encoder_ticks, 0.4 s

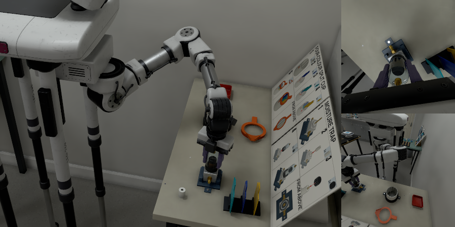R joints -51 108 90 123 -105 -80 -141, 632 -82 85, 0 0 -100, 94 -34 0, 41. Torso joints 618. Base. Camera 635 -1119 1037, -12 80 -59, 98 18 4
1469,3277,3071,3449,850,1133,440,41,618,0,0,2048

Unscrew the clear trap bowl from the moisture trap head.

1475,3278,3070,3444,847,1123,456,55,618,0,0,2048
